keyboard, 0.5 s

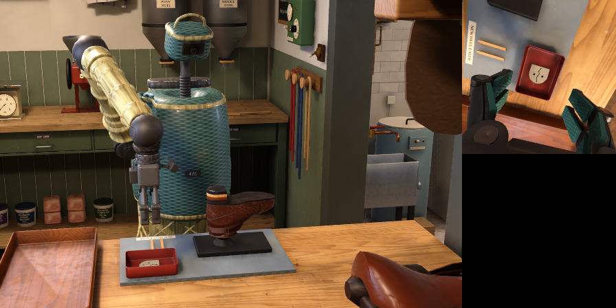R -219 597 1563, 0 100 -1, 17 -1 -98, 90. Camera 1629, 0 26 96, 100 0 0

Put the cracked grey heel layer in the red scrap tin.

esc
